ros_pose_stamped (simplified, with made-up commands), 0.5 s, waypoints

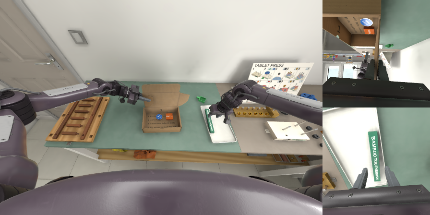R 491 -341 88, 17 -1 -99, 4 100 0, 43. L 563 79 173, 2 -88 -47, 100 -1 6, 8. Base. Head 0 54. Camera 128 -1 692, 58 0 -81, 0 -100 0
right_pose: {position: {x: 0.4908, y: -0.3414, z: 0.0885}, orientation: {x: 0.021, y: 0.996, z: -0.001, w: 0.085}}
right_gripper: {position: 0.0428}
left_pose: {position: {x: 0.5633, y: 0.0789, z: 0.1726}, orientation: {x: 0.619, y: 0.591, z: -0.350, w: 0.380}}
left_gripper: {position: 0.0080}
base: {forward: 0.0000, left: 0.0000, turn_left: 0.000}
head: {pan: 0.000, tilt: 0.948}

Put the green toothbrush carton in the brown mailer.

right_pose: {position: {x: 0.4907, y: -0.3444, z: 0.0730}, orientation: {x: 0.021, y: 0.996, z: -0.002, w: 0.084}}
right_gripper: {position: 0.0399}
left_pose: {position: {x: 0.5632, y: 0.0793, z: 0.1700}, orientation: {x: 0.620, y: 0.594, z: -0.347, w: 0.378}}
left_gripper: {position: 0.0004}
base: {forward: -0.0001, left: -0.0002, turn_left: 0.000}
